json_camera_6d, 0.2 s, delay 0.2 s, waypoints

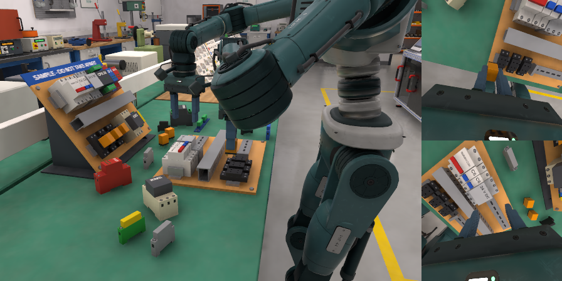R -75 -72 938, -1 93 37, -88 -19 45, 58. L 49 4 763, 0 93 37, 18 -36 92, 20. Base. Camera 420, 0 -93 -37
{"right": {"position": [-0.075, -0.072, 0.938], "rotation": [-0.484, 0.320, -0.814, -0.875, -0.185, 0.447], "gripper": 0.058}, "left": {"position": [0.049, 0.004, 0.763], "rotation": [-0.983, -0.069, 0.167, 0.181, -0.359, 0.916], "gripper": 0.020}, "base": [0.000, 0.000, 0.000]}

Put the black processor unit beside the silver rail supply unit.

{"right": {"position": [-0.086, -0.109, 1.024], "rotation": [-0.932, 0.131, -0.338, -0.363, -0.350, 0.864], "gripper": 0.058}, "left": {"position": [0.062, 0.035, 0.812], "rotation": [-0.975, -0.085, 0.205, 0.222, -0.362, 0.905], "gripper": 0.011}, "base": [0.000, 0.000, 0.000]}
